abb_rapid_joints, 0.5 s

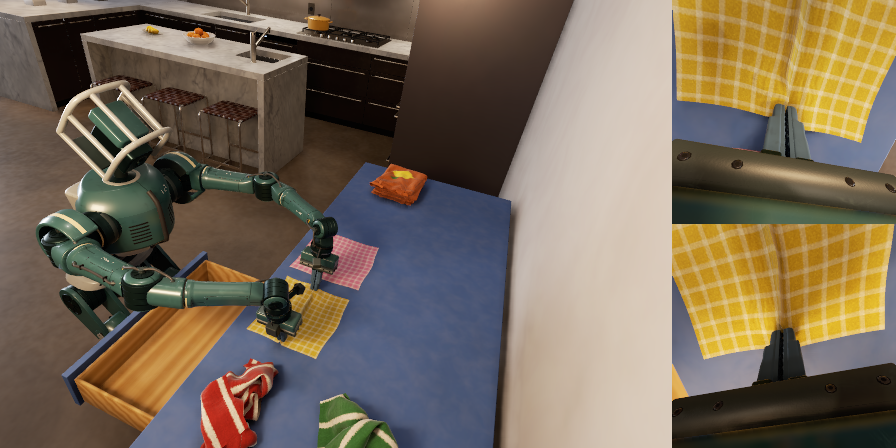R joints 96 13 -101 42 -68 83 -62, 626 -109 861, -1 21 -98, 100 0 -1, 2. L joints 94 14 -94 44 -75 85 -61, 626 114 860, 0 -20 -98, -100 0 0, 2. Torso joints 265. Base. Camera 952 -758 1761, -25 78 -57, 93 37 10
T_ROB_R: MoveAbsJ [96.4,12.9,-101.0,42.5,-67.9,82.9,-62.1], vmax, fine, tool0;
T_ROB_R: g_MoveTo 2.0;
T_ROB_L: MoveAbsJ [94.0,14.1,-94.3,43.7,-75.0,85.0,-60.7], vmax, fine, tool0;
T_ROB_L: g_MoveTo 1.6;
Set_torso [265.1];
Set_base [0.0,0.0,0.0];

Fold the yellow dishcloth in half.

T_ROB_R: MoveAbsJ [100.6,12.5,-99.6,41.2,-67.0,87.8,-61.7], vmax, fine, tool0;
T_ROB_R: g_MoveTo 0.0;
T_ROB_L: MoveAbsJ [98.3,13.6,-93.0,42.6,-73.9,89.7,-60.2], vmax, fine, tool0;
T_ROB_L: g_MoveTo 0.0;
Set_base [-0.1,0.0,0.0];
